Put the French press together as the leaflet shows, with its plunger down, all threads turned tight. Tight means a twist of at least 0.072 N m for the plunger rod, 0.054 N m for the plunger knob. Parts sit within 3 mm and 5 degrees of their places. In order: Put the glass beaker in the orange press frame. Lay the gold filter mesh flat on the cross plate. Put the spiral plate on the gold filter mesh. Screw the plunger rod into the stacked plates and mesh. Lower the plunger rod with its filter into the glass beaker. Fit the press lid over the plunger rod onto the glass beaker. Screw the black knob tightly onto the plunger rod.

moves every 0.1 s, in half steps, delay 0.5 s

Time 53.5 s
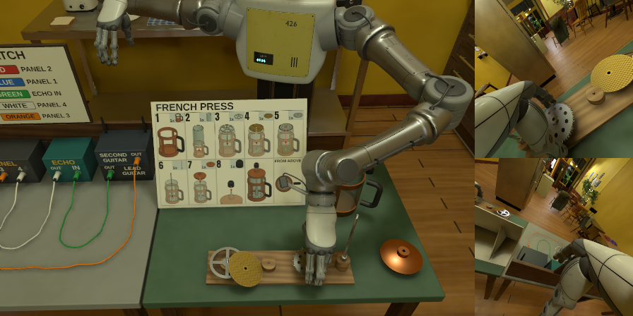C542 R412622504501600500470500404104t509490633i525612635m507613635r489613631e385616593 L539695373500600496503504600083t511497634i526397636m507398635r489457565e619624435

Li500495499m500494500r500500503
Lt499505500r500500504
L501496501
L501478501i500498499r500500502
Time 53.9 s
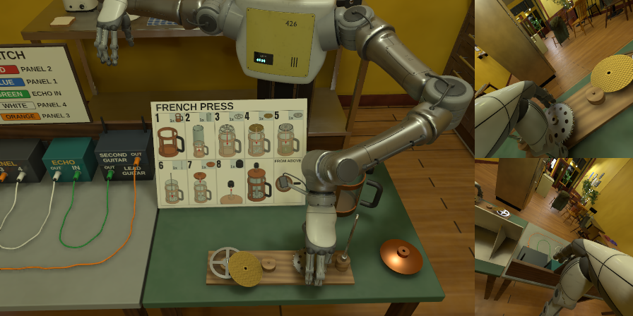C542 R412622504501600500470500404104t509490633i525612635m507613635r489613631e385616593 L539695373500600496503504600087t510499634i526395636m507397635r489457566e619624435

L501456501i500499499
L501444501
L501442501
L503452503
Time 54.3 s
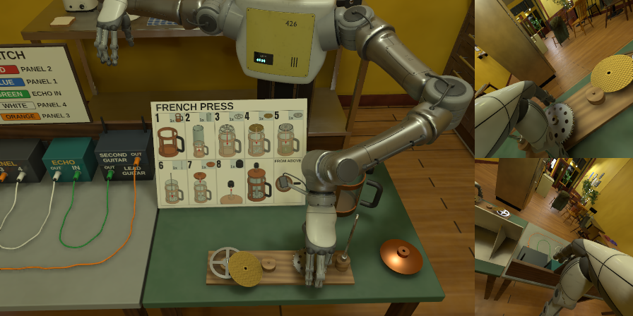C542 R412622504501600500470500404104t509490633i525612635m507613635r489613631e385616593 L539695373500600497503503600100t509507634i526391636m507390635r489457570e619624435

L501462501
L501478501
L503488500
hold
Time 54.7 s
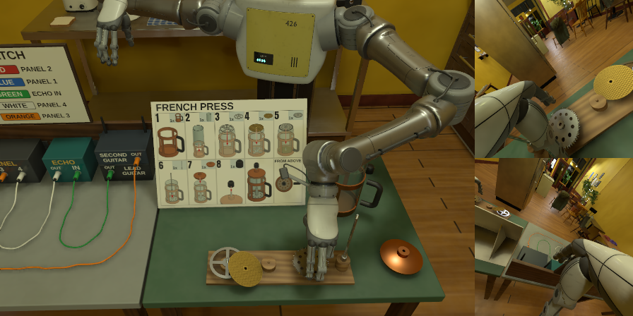C542 R412622504501600500470500404104t509490633i525612635m507613635r489613631e385616593 L539685373500600496503504600098t509507634i526395637m507390635r489457571e620619435

hold
hold
L503520503
L503544503
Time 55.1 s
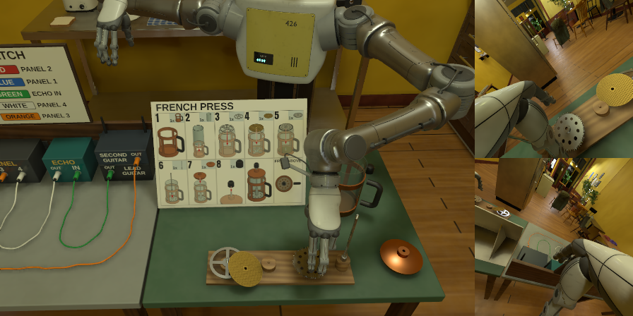C542 R412622504501600500470500404104t509490633i525612635m507613635r489613631e385615593 L539680373500600496503504600098t509507634i526395637m507390635r489457571e620616435

L503556500
L503556500
L501546501
L503536503
L501518501
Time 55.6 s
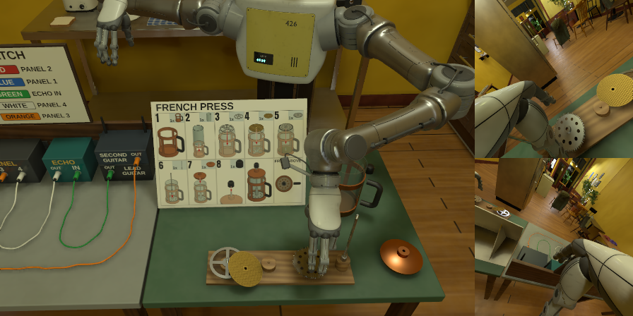C542 R412622504501600500470500404104t509490633i525612635m507613635r489613631e385616593 L539682374500600497503503600098t509507634i526395637m507390635r489457571e620618435

hold
hold
L503498503i500494498m500502500
Lt501496500i500498499m500505500
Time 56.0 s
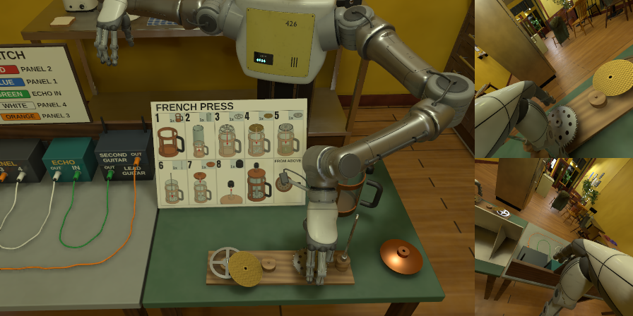C542 R412622504501600500470501404104t509490633i525612635m507613635r489613631e385616593 L539692373500600497503503600098t509507634i526395637m507390635r489457571e619622435

Lt501493500i500501499m500509500
Lt502490500i500505499m500505500
Lt501496500m500505500
Lt500501500i500490497m500501500
Lt499498500i500491499m500503500r500500499
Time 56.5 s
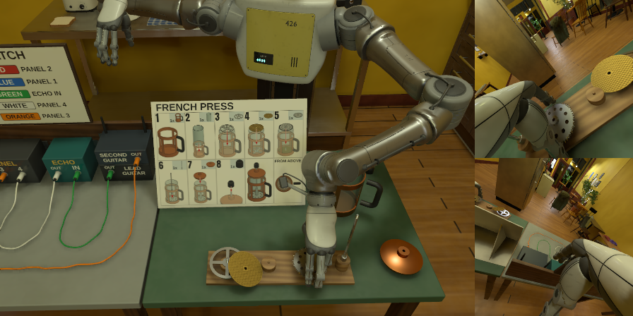C542 R412622504501600500470500404104t509490633i525612635m507613635r489613631e385616593 L539695373500600496503504600098t509507634i525395637m507391635r489457571e619624435

Lt500495501i500494500m500503500r500500497
Lt500493500i500503501m500505500
Lt500494500r500500497
Lt500495500r500500497
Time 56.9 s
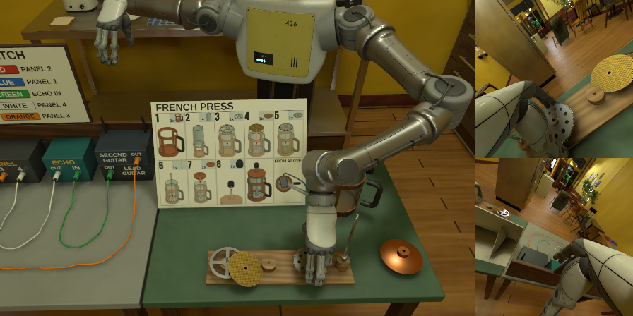C542 R412622504501600500470500404104t509490633i525612635m507613635r489613631e385616593 L539695373500600496503504600084t510499634i525399636m507399635r489457571e619624435

Lt500496500m500505500r500500497
Lt500495500i500501500r500499497
Lt500497500m500504500
Lt500499500i500499500m500501500r500500501
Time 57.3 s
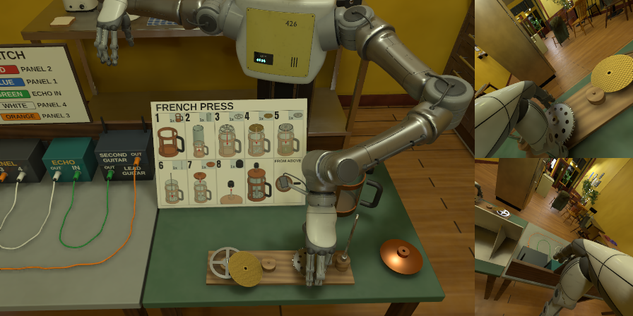C542 R412622504501600500470500404104t509490633i525612635m507613635r489613631e385616593 L539695373500600497503503600087t511498634i525391636m507399635r489457569e619624435

Lt500501500m500499500
hold
Lt500501500i500499500m500499500
Lt500501500m500499500
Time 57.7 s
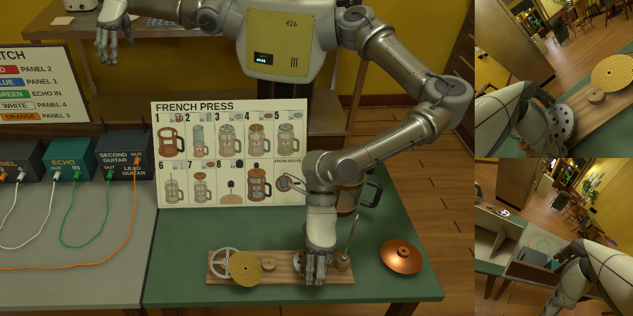C542 R412622504501600500470500404104t509490633i525612635m507613635r489613631e385616593 L539695373500600496503504600085t511498634i525394637m507399635r489456564e619624435

Lt499503500m500497500
Lt499507500i500498499m500493500r500500502
Lt499507500i500496499m500493500r500500503
Lr500500504
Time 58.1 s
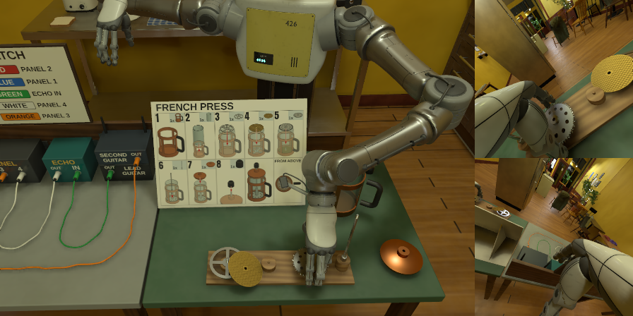C542 R412622504501600500470500404104t509490633i525612635m507613635r489613631e385616593 L539695373500600496503504600088t510499634i525392636m507398635r489456566e619624435

L501496501i500495498r500500503
L501478501i500497499r500500502
L501456501
L501444501i501498499r500500501
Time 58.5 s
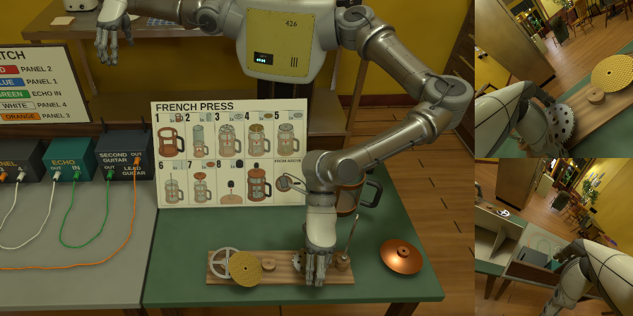C542 R412622504501600500470500404104t509490633i525612635m507613635r489613631e385616593 L539695373500600496503504600097t509506634i525393637m507392635r489456568e619624435

L501444501
L503450503i501500500
L501460501i500498499
L501478501
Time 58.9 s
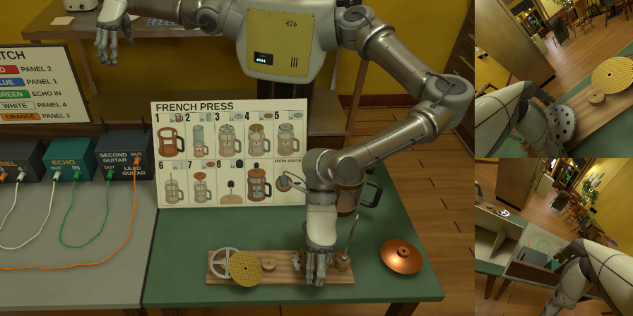C542 R412622504501600500470501404104t509490633i525612635m507613635r489613631e385616593 L539692373500600497503503600101t509507634i525391636m507390635r489456571e619623435

L503490500
hold
hold
hold
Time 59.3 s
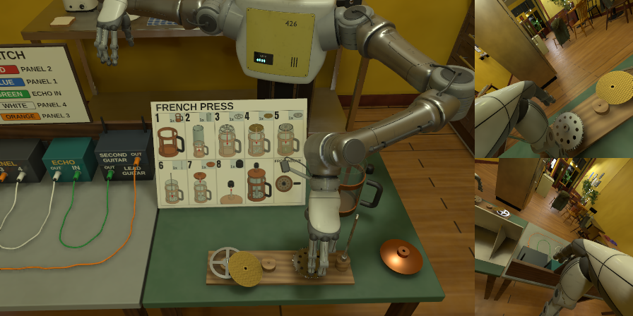C542 R412622504501600500470500404104t509490633i525612635m507613635r489613631e385616593 L539681373500600496503504600099t509507634i526393637m507390635r489456571e620616435

L503520503
L503542503
L501556501
L501554501e494540500
L501546501e494534500
